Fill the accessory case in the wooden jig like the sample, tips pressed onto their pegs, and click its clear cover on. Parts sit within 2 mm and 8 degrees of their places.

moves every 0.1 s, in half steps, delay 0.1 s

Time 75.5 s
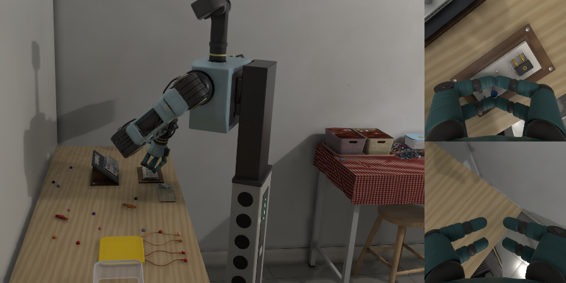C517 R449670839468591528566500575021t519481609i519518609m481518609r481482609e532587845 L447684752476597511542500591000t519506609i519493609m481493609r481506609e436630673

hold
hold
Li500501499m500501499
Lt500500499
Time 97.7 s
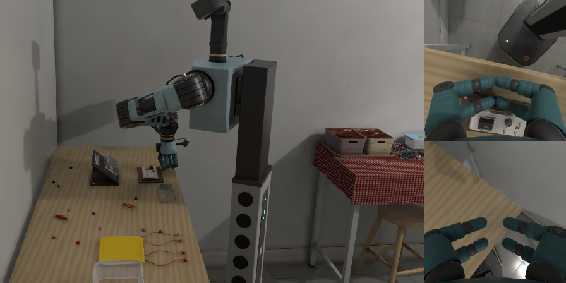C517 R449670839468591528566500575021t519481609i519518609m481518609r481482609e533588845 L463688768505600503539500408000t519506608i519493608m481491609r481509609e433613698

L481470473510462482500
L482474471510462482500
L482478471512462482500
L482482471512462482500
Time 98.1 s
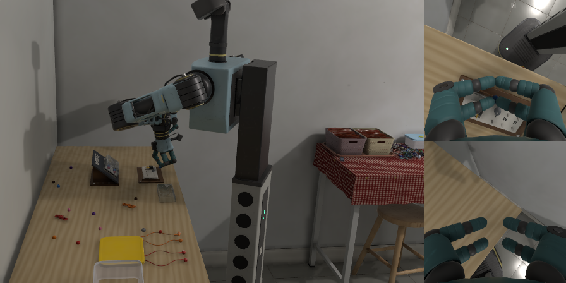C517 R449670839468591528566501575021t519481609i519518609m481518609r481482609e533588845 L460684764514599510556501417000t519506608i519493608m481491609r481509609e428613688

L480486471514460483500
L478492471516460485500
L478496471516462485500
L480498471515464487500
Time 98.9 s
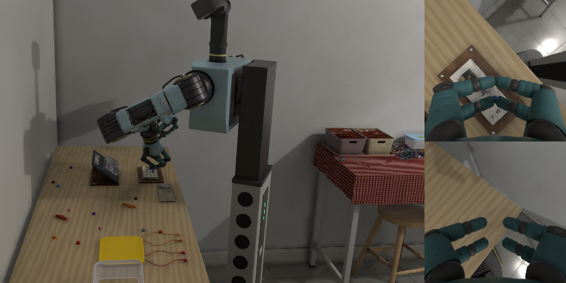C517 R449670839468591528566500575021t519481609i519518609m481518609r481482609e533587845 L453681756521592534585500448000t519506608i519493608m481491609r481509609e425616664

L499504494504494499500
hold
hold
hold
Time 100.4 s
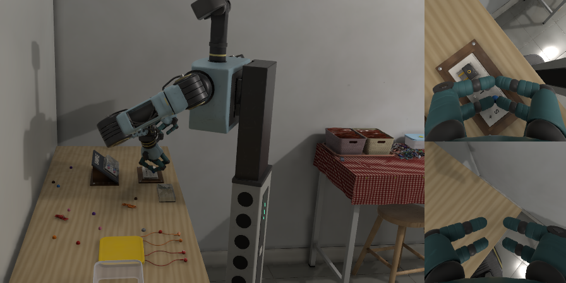C517 R449670839468591528566500575021t519481609i519518609m481518609r481482609e533588845 L453684755520590538588500453000t519506608i519493608m481491609r481509609e426618661

L502514500
L502518500m500503499r500497499
L502520500
hold
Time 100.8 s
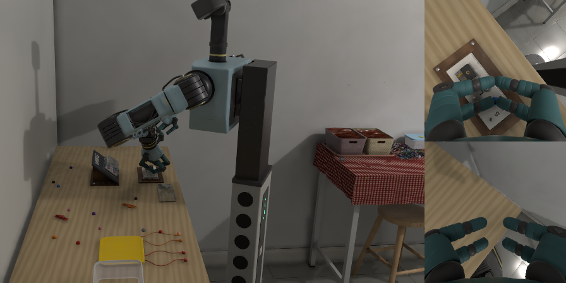C517 R449670839468591528566500575021t519481609i519518609m481518609r481482609e533587845 L453685756520591538588500453000t519506608i519493608m481491608r481509608e427618662

L502514498
R500500500
hold
hold
hold
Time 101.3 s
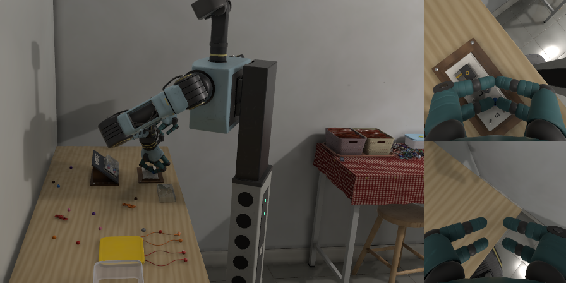C517 R449670839468591528566500575021t519481609i519518609m481518609r481482609e532588845 L453686756519591537588500453000t519506608i519493608m481491607r481509607e427619662

hold
hold
hold
L502514498493500503500
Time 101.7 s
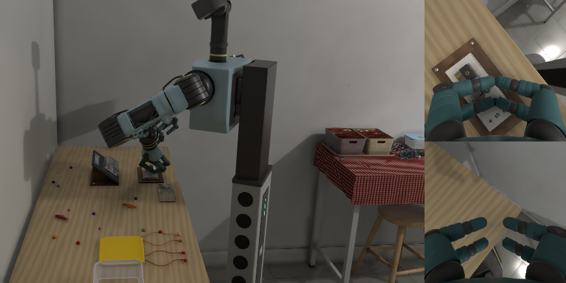C517 R449670839468591528566500575021t519481609i519518609m481518609r481482609e532588845 L453686756519591537588500453000t519506608i519493608m481491607r481509607e427619662

L502514498487500505500
L502516498482500508500
L502516498481500510500
L502516498481500510500
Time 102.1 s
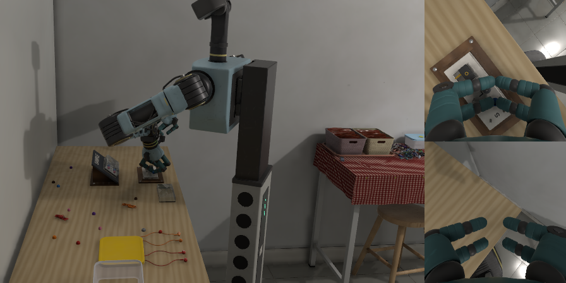C517 R449670839468591528566500575021t519481609i519518609m481518609r481482609e532588845 L453686756517593531588500453000t519506608i519493608m481491607r481509607e426618666

L502514498481500510500
L501512496486500507500
hold
hold
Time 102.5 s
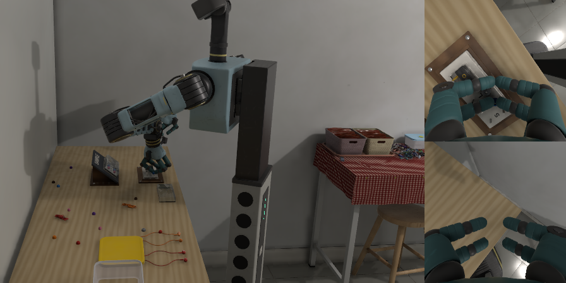C517 R449670840468591528566500575021t519481609i519518609m481518609r481482609e532588845 L453688756511597521588500453000t519506608i519493608m481491608r481509608e426617672

hold
L499500496
L499496496t500503500i500497500m500499500r500501500
L501488496t500509501i500491501m500493501r500506501
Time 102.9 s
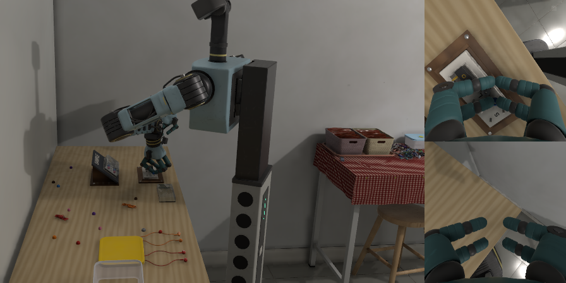C517 R449670839468591528566500575021t519481609i519518609m481518609r481482609e533588845 L453687756511598519588500452000t519507608i519493608m481491608r481509609e426617673

L501482496500498500500t500513501i500488501m500490501r500510500
L496472491500490500500m500490501r500510500
L488466481500478500500m500494500
L467468456498448502500i500497500r500503500
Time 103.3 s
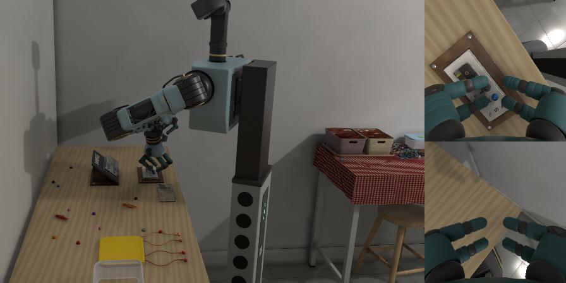C517 R449670839468591528566500575021t519481609i519518609m481518609r481482609e533588845 L452684755510598520589500455021t519519609i519482609m481482609r481518609e426616672

L450476430498418502500e499502420
L433488404496388501500
L424496387494372501500
L421502374494364499500
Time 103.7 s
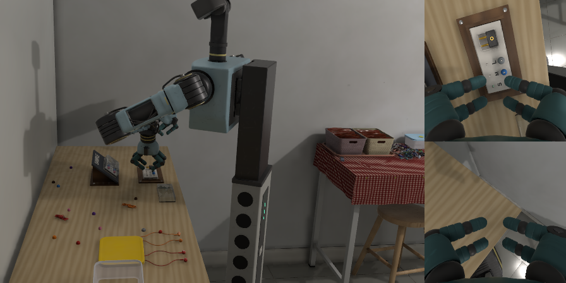C517 R449670839468591528566500575021t519481609i519518609m481518609r481482609e533587845 L444680743500598521600500501024t519520609i519480609m481480609r481520609e425616661

L420502370492362498500
L419502366495362497500
L419502364495360497500
L417502363495360495500
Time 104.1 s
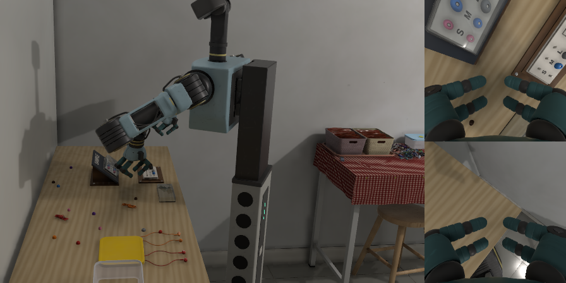C517 R449670839468591528566501575021t519481609i519518609m481518609r481482609e533587845 L430681722488598513570499572024t519520609i519480609m481480609r481520609e430616642

L414502367495360495500
L409502374495362495500
L402502387497362495500
L395502408499362494500
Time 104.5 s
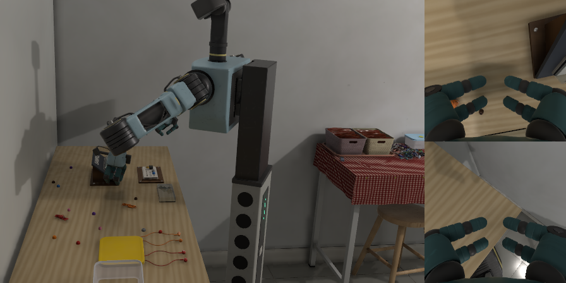C517 R449670839468591528566500575021t519481609i519518609m481518609r481482609e533587845 L416681700487599500497499600024t519520609i519480609m481480609r481520609e436613627

L390500433501362494500
L387500463503362497500
L389500492503362497500
L393500520504362499500
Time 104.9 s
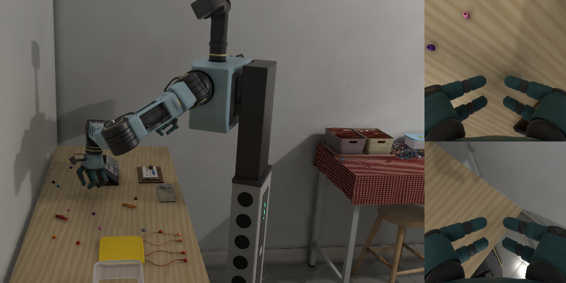C517 R449670839468591528566500575021t519481609i519518609m481518609r481482609e532587845 L398681689494600493426500567024t519520609i519480609m481480609r481520609e437612625

L401500542504362499500
L407502560504362501500
L413506573505362503500
L421514581505370503500
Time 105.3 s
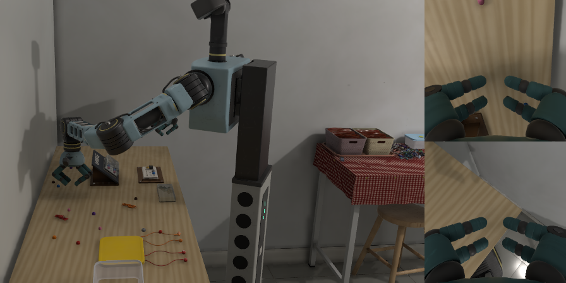C517 R449670839468591528566500575021t519481609i519518609m481518609r481482609e533587845 L381682695502600493400501493024t519520609i519480609m481480609r481520609e431616639

L431520581505382505500
L451522565503410505500
L470518545501442504500
L485510523501470504500
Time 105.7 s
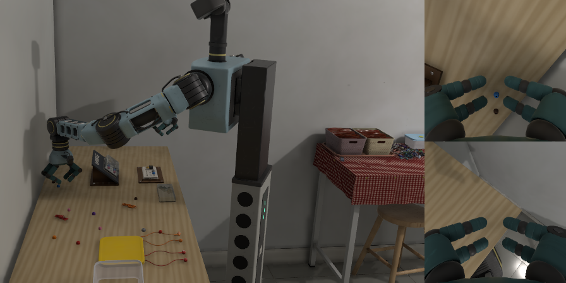C517 R449670839468591528566500575021t519481609i519518609m481518609r481482609e533587845 L369685707504600497425501434024t519520609i519480609m481480609r481520609e426617659

hold
L500502502
hold
hold
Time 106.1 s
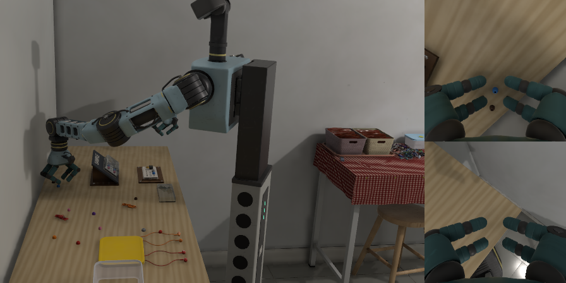C517 R449670839468591528566500575021t519481609i519518609m481518609r481482609e533587845 L368686709503600498431500428024t519520609i519480609m481480609r481520609e426617664

hold
L503510497
L503520497
L503530497
L501530496
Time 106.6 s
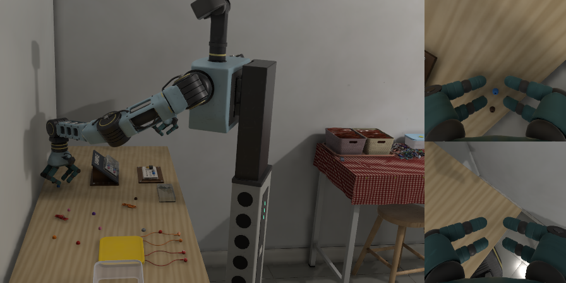C517 R449670839468591528566500575021t519481609i519518609m481518609r481482609e533587845 L368687709503600498430500428024t519520609i519480609m481480609r481520609e426618664

L501526496
L500518498
hold
hold
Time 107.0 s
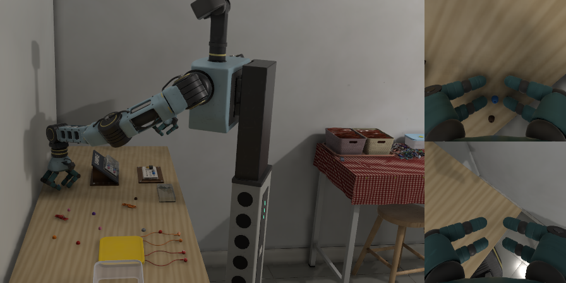C517 R449670839468591528566500575021t519481609i519518609m481518609r481482609e533587845 L368692709503600498430500428024t519520609i519480609m481480609r481520609e427618666

hold
L503498497
L503494497
hold
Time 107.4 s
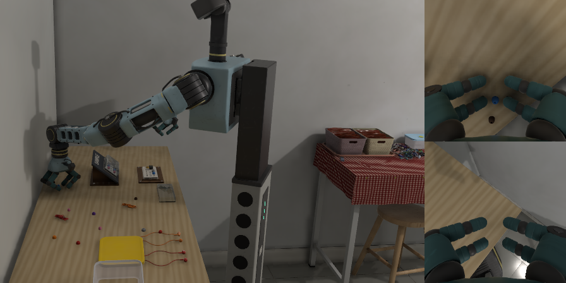C517 R449670839468591528566500575021t519481609i519518609m481518609r481482609e533587845 L368692709502600498430500428024t519520609i519480609m481480609r481520609e427618667

hold
hold
hold
L500498498
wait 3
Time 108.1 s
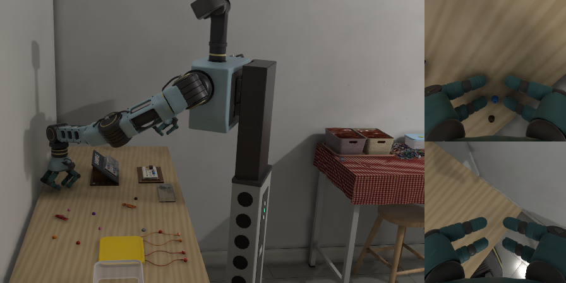C517 R449670839468591528566500575021t519481609i519518609m481518609r481482609e533587845 L368692709503600498430500428024t519520609i519480609m481480609r481520609e427618666

Lt500495500i500505500m500505500r500495500
hold
Lt500495500i500505500m500505500r500495500
Lt500495500i500505500m500505500r500495500
Lt500495500i500505500m500505500r500495500
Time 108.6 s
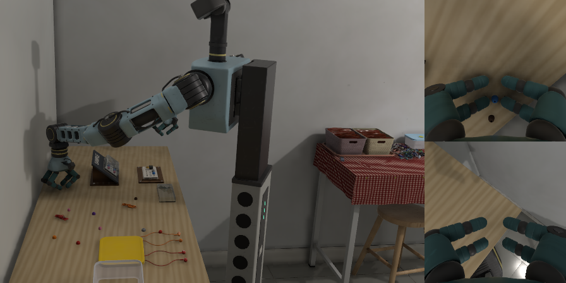C517 R449670839468591528566500575021t519481609i519518609m481518609r481482609e533587845 L368692709503600498430500428015t519515609i519484609m481485609r481516609e427618666

Lt500495500i500505500m500505500r500495500
Lt500495500i500505500m500505500r500495500
Lt500495500i500505500m500505500r500495500
Lt500495500i500505500m500505500r500495500
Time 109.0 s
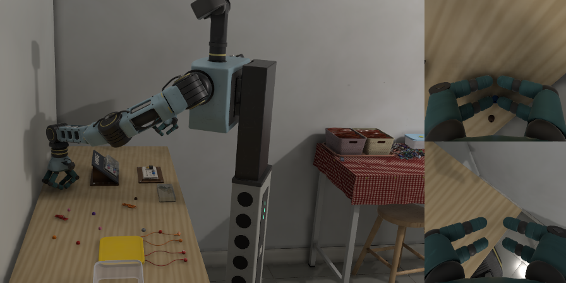C517 R449670839468591528566500575021t519481609i519518609m481518609r481482609e533587845 L368692709503600498430500428004t519509609i519490609m481490609r481510609e427618666

Li500505500m500499500r500501500
Lt500500499i500501499m500502498r500498498
Li500501498
Lt500498498i500502498m500504498r500496498
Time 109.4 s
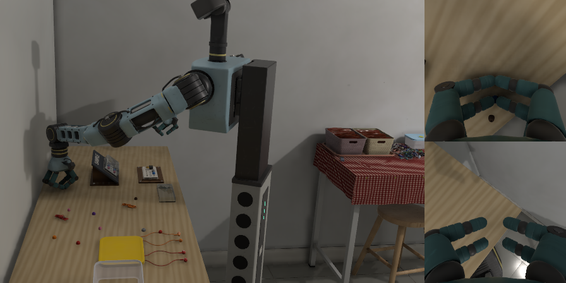C517 R449670839468591528566500575021t519481609i519518609m481518609r481482609e533587845 L368692709503600498430500428000t519506609i519493609m481491609r481509609e427618666

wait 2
Lt500500499i500501499m500503499r500497499
Lt500505500i500496499m500498499r500502499
Lt500510501i500491501m500492500r500507500
Lt500511501i500490501m500490500r500509500
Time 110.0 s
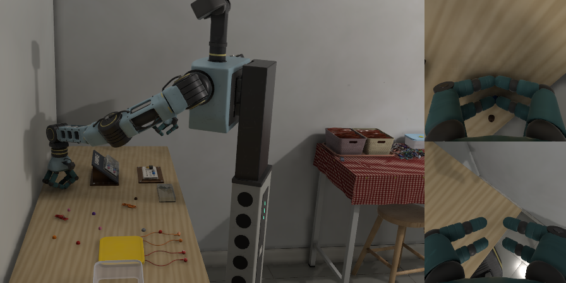C517 R449670839468591528566500575021t519481609i519518609m481518609r481482609e533587845 L368692709503600498430500428000t519507608i519492609m481492609r481509609e427618666

hold
hold
hold
hold
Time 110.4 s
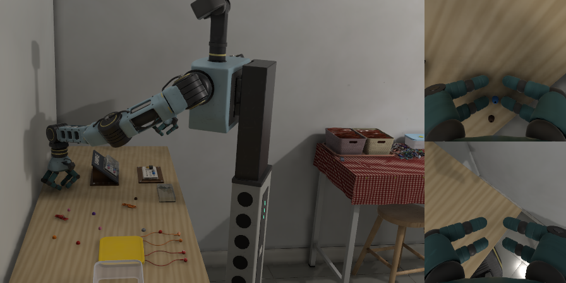C517 R449670839468591528566500575021t519481609i519518609m481518609r481482609e533587845 L368692709503600498430500428019t519518609i519483610m481482609r481518609e427618666

hold
hold
L500498498
hold
L500498500
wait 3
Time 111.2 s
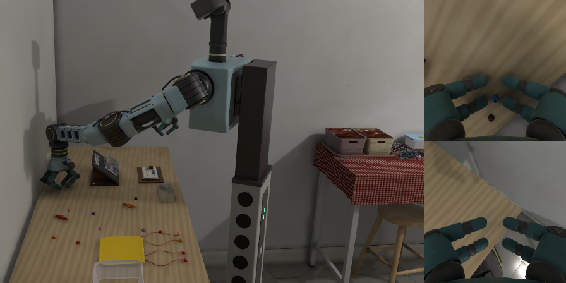C517 R449670839468591528566500575021t519481609i519518609m481518609r481482609e533587845 L368692709503600498430500428020t519518609i519482610m481482609r481518609e427618667

L503500497t500495500i500506500m500505500r500495500
L503500495
Lt500495500m500505500r500495500
Lt500495500i500506500m500505500r500495500
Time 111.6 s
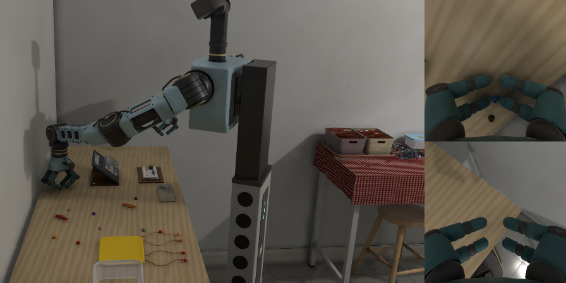C517 R449670839468591528566500575021t519481609i519518609m481518609r481482609e533587845 L368692709503600498430500428011t519514609i519487610m481485609r481514609e427618667

Lt500495500i500506500m500505500r500495500
Lt500495500m500505500r500495500
Lt500495500i500505500m500505500r500495500
Lt500495500m500505500r500495500
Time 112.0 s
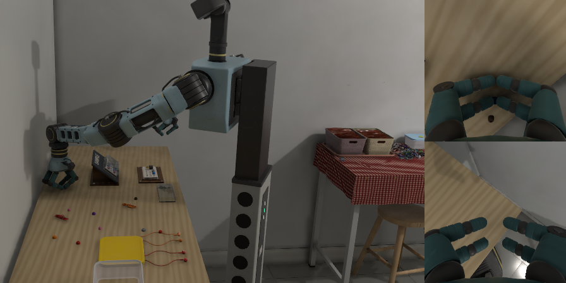C517 R449670839468591528566500575021t519481609i519518609m481518609r481482609e533587845 L368692709503600498430500428000t519508610i519493610m481491609r481509609e427618666

Lt500499499i500502499m500501499r500499499
Lt500499498i500502497m500502497r500497497
hold
hold
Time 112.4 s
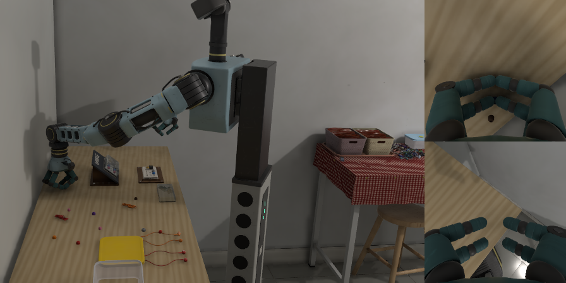C517 R449670839468591528566500575021t519481609i519518609m481518609r481482609e533587845 L368692709503600498430500428000t519507609i519494609m481491609r481508610e427618666

L502496498r500498498
hold
L503492495500502500500
L508488491500504500500
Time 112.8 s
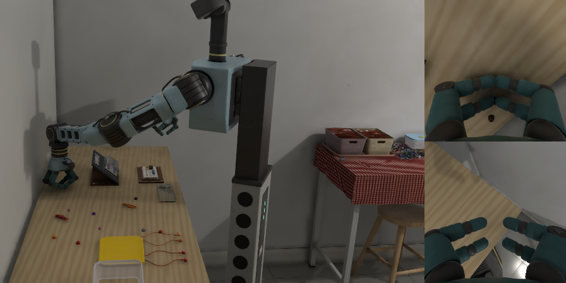C517 R449670839468591528566500575021t519481609i519518609m481518609r481482609e533587845 L368692709503600498430500428000t519507609i519494609m481491609r481508609e427618666

L518484483498508500500
L532482474497514497500
L549478462495520495500
L561476454493526494500
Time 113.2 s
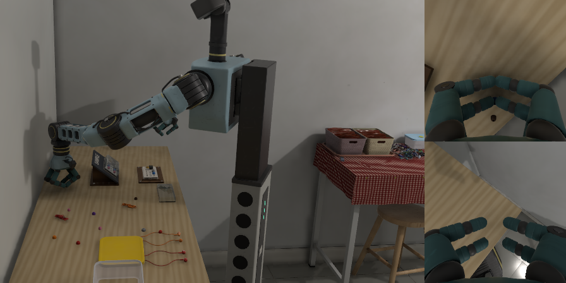C517 R449670839468591528566500575021t519481609i519518609m481518609r481482609e533587845 L371689707503600496427499432000t519506609i519494609m481491609r481508609e427619661

L570474452493528492500
L576474453491530492500
L579472458491530492500t500500499
L580472462491532492500
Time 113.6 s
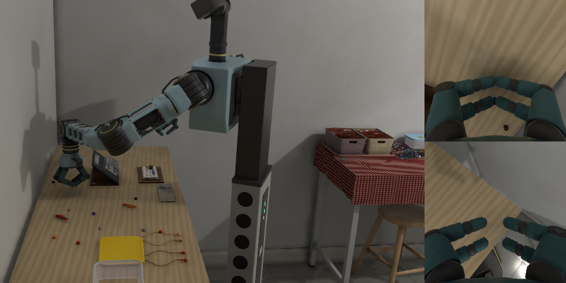C517 R449670839468591528566500575021t519481609i519518609m481518609r481482609e533587845 L382685699504600491417499445000t519507609i519494609m481491609r481508609e430620648

L582472469491532494500
L585476477491532494500
L586476488491530494500t500499500i500502499
L586480500489530494500
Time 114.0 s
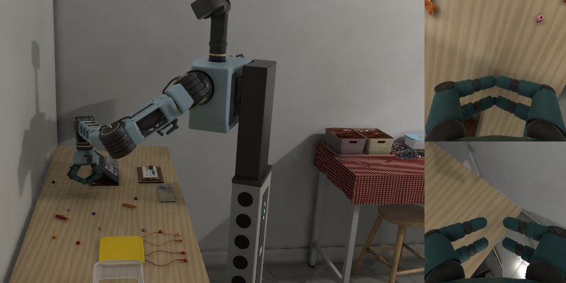C517 R449670839468591528566500575021t519481609i519518609m481518609r481482609e533587845 L396680695504599486408498461000t519507608i519494608m481491609r481508609e433619638

L583482512489530494500
L581486524489532494500
L574488537491532496500
L570492546491532496500
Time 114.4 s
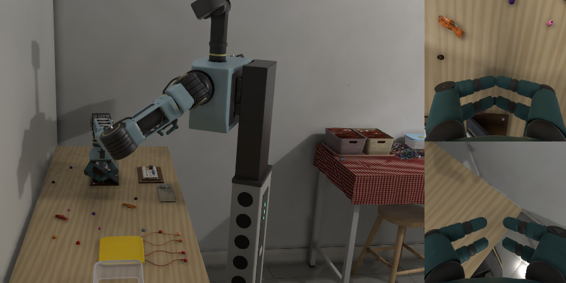C517 R449670839468591528566500575021t519481609i519518609m481518609r481482609e533587845 L409677697504598479402499478000t519507609i519494609m481491609r481508609e434619636

L564494555490532498500e478502553
L561496560490530498500e468488563
L558498564490530498500m500501500e462476572
L553498567490530498500e462472580
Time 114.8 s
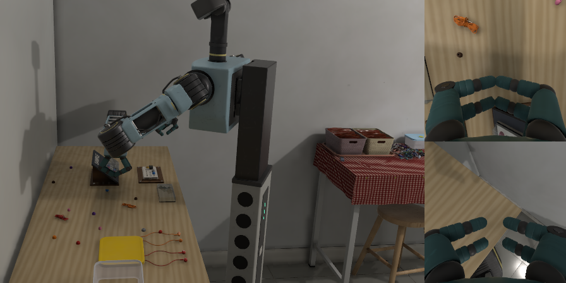C517 R449670839468591528566500575021t519481609i519518609m481518609r481482609e532587845 L420677706500596473400499496000t519507609i519494609m481492608r481507608e431620644

L548498570492530500500e464468588
L546496571492532500500e469464596
L544498573492530500500e476460601
L544500573492530500500e485460607
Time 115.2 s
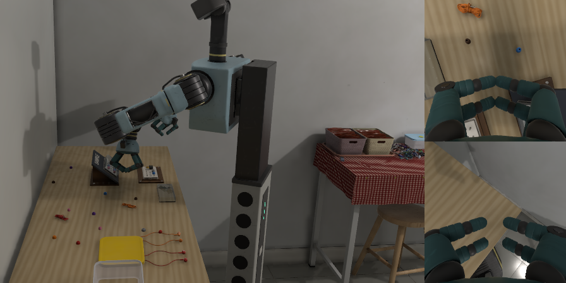C517 R449670839468591528566500575021t519481609i519518609m481518609r481482609e533588845 L427676718495595468401500514000t519507609i519494609m481493608r481507608e425615658

L543506575491530502500e497474606
L541510574491532502500
L541516574493532503500
L542520572493530503500
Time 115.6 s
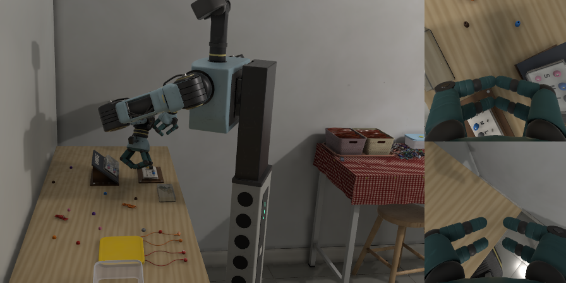C517 R449670839468591528566500575021t519481609i519518609m481518609r481482609e533588845 L434678731488592464405500532000t519507609i519494609m481493608r481507608e423610676

L540522562495526503500
L532520552495522503500
L521516533497516503500
L514512519
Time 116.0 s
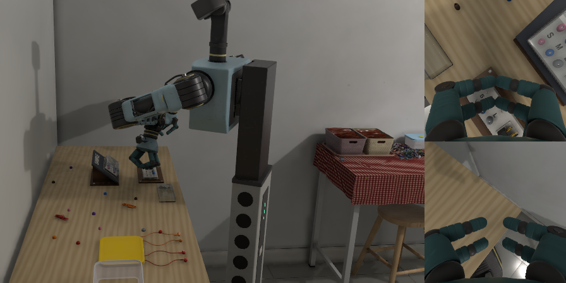C517 R449670839468591528566500575021t519481609i519518609m481518609r481482609e533588845 L439681742481591462411501545000t519507609i519494609m481493608r481507608e428612690

hold
hold
hold
hold
L500498492502508500500t500500499i500501499m500499500r500501500
